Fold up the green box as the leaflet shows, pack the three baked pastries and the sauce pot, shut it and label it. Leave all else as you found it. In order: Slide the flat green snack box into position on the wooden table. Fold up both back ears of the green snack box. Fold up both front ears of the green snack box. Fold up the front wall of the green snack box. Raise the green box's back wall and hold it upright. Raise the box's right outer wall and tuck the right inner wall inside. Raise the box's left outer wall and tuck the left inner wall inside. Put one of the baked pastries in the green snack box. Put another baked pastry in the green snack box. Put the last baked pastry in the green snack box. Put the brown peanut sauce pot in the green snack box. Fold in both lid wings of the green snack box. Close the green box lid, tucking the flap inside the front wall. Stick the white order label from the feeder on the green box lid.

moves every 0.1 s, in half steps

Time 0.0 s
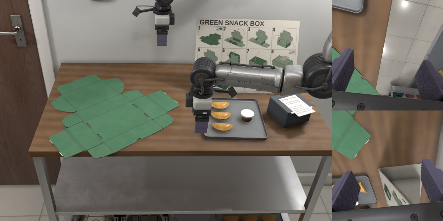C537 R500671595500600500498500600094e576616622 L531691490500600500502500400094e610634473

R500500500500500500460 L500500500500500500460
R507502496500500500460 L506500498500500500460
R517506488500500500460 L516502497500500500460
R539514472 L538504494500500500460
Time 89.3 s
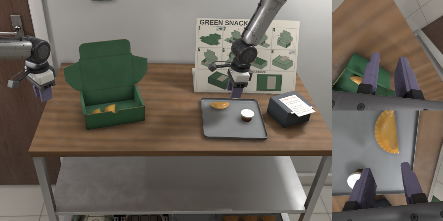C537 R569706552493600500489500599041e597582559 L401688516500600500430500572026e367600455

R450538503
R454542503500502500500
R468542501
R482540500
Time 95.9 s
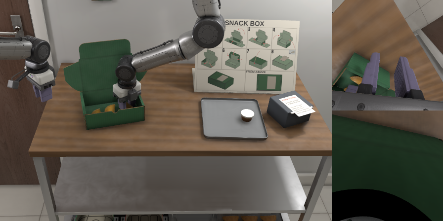C537 R467721547496600506579500561031e538631535 L401688516500600500430500572026e367600455

hold
hold
hold
hold
hold
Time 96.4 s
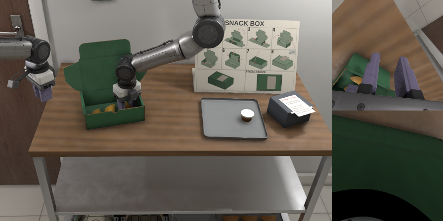C537 R467721547496600506579500561041e538631535 L401688516500600500430500572026e367600455

R500486500
R500468500
R500444500
R502426500
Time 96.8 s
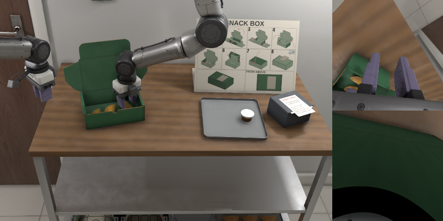C537 R467714547496600506579500561041e541630534 L401688516500600500430500572026e367600455

R508426497
R518440496
R540462494
R565480491e563472504
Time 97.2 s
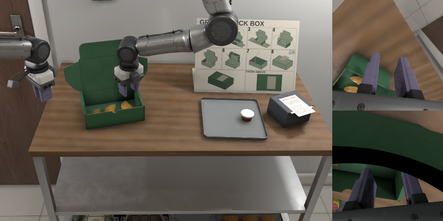C537 R471701546496600505579500561041e549627532 L401688516500600500430500572026e367600455

R595494486500498500500
R615500482498496498500
R625502481498496498500
R627502481498496498500
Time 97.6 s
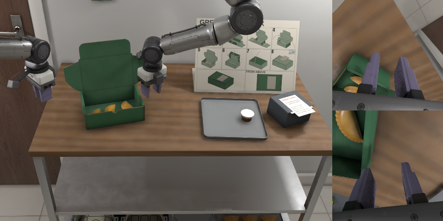C537 R494700543496600505578500563041e568616533 L401688516500600500430500572026e367600455

R626502479498496498500
R627504481500496498500e577430522
R627506481500496498500
R627506481498496498500
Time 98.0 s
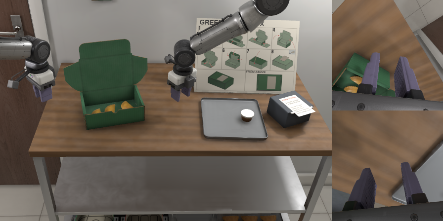C537 R521701539497600504576500565041e584601537 L401688517500600500430500572026e367600455

R627504479498496498500
R627504481498494498500
R625504481
R625504481498496498500
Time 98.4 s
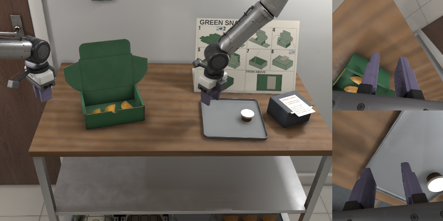C537 R548702535498600502573500568041e594588541 L401688516500600500430500572026e367600455

R625504479498496498500
R621504482500496498500
R611504483500496498500
R595504484498496498500
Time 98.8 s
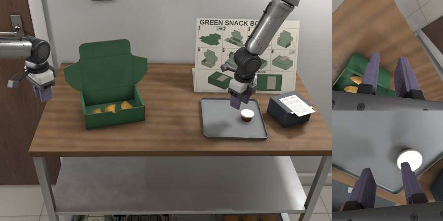C537 R574703531499600501571500570041e598579540 L401688516500600500430500572026e367600455

R573504488e506486497
R559502492500498498500
R540500494
R524500496
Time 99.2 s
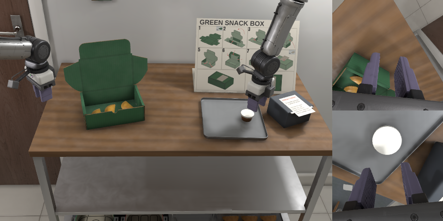C537 R587703529500600500570500571041e599577539 L401688516500600500430500572026e367600455

R510502497
hold
hold
hold
hold
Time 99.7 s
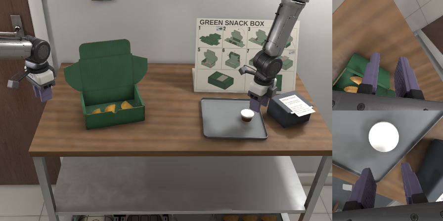C537 R588704528500600500570500571041e599577538 L401688516500600500430500572026e367600455

R493506509500500500527
R486514518
R482522524
R482526522
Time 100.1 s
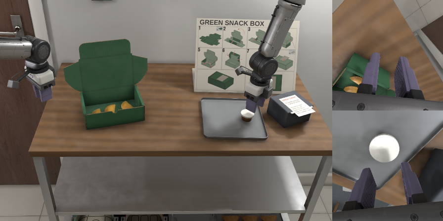C537 R586707532500600501570500571046e598580540 L401688516500600500430500572026e367600455

R482534520
R486540518
R491544511
R496544504
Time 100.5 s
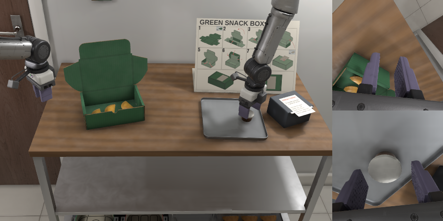C537 R583716535500600501570500571068e594588542 L401688516500600500430500572026e367600455

R498534500
R498522500
R500512500
hold
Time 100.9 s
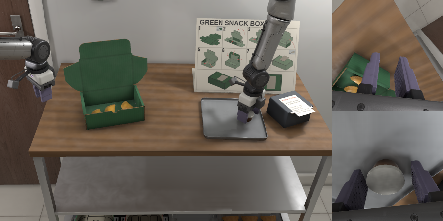C537 R583720535500600500570500571068e591593540 L401688516500600500430500572026e367600455

hold
hold
R500500500500500500478
hold
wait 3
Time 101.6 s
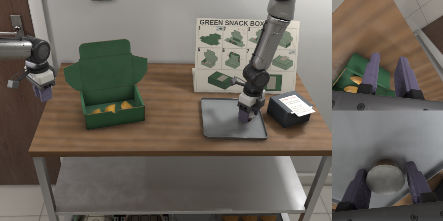C537 R583720535500600500570500571055e591593540 L401688516500600500430500572026e367600455

hold
hold
hold
R502484500
R500466500
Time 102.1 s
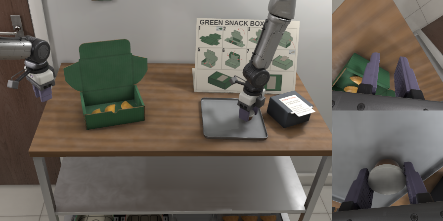C537 R583718535500600500570500571048e592592541 L401688516500600500430500572026e367600455

R494448501
R478440500500504500500
R454450499500510500500
R430468499500514502500
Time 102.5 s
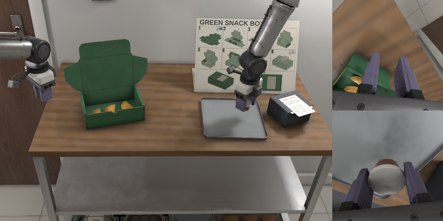C537 R576707535500600500573499568048e597583544 L401688516500600500430500572026e367600455

R403482498500518502500e495510507
R389488499500522500500
R381490500500524500500
R381490498498524500500
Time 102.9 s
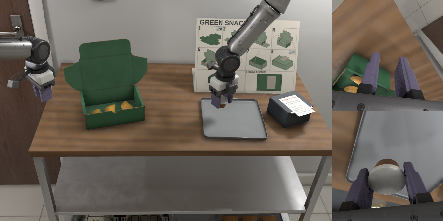C537 R553704535500600500583500555048e595587543 L401688516500600500430500572026e367600455

R381488500500524500500
R382488502500524502500
R381490498500524502500
R381490498500524500500e450558465
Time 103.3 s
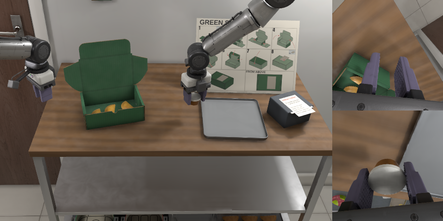C537 R527702535500600500592500539048e587597536 L401688516500600500430500572026e367600455

R381490500500524500500e444560464
R382488502500524500500e436560460
R381490498500524500500e427558459
R379492498500524502500e419558460
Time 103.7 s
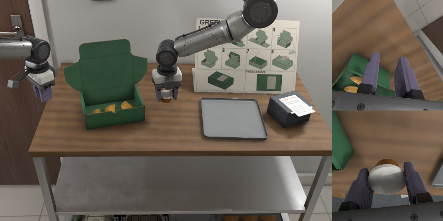C537 R502700535500600500598500522048e574610528 L401688516500600500430500572026e367600455

R383496498500520500500e412556463
R385498498500518500500e406552465
R393500497500516500500e409544471
R405502498500514500500e417536476
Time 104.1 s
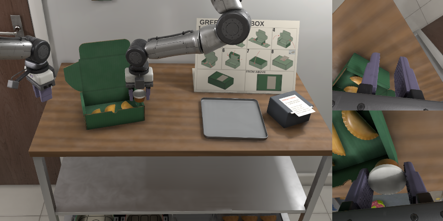C537 R478699534500600500600500509048e554621520 L401688516500600500430500572026e367600455

R423500498500512500500e432526483
R441500496500510500500
R462500498
R476500500500504502500
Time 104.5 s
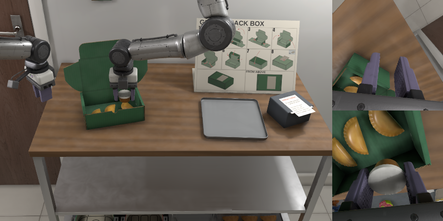C537 R467700534500600500600500503048e542625517 L401688516500600500430500572026e367600455

R490500501
hold
hold
hold
R498510502
